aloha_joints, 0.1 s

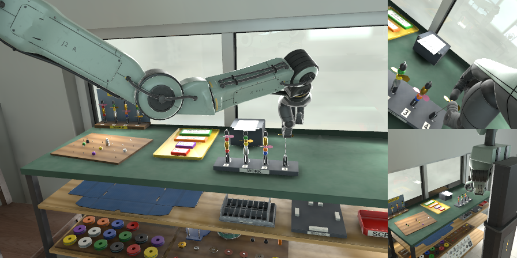R joints 56 46 54 35 -81 -62, 582 -513 115, 5 1 -100, 99 11 5, 0, tips 22 44 129, 25 66 131, 8 53 81, -13 49 72. Torso joints 672. Base. Camera -364 -591 466, 88 35 -32, 35 -94 -6
[0.976, 0.807, 0.946, 0.613, -1.418, -1.078, 0.00, 0.022, 0.044, 0.129, 0.025, 0.066, 0.131, 0.008, 0.053, 0.081, -0.013, 0.049, 0.072, 0.672, 0.000, 0.000, 0.000]

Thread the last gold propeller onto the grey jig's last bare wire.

[0.975, 0.801, 0.891, 0.619, -1.367, -1.112, 0.00, 0.023, 0.047, 0.128, 0.026, 0.064, 0.130, 0.008, 0.053, 0.080, -0.013, 0.049, 0.072, 0.672, 0.000, 0.000, 0.000]
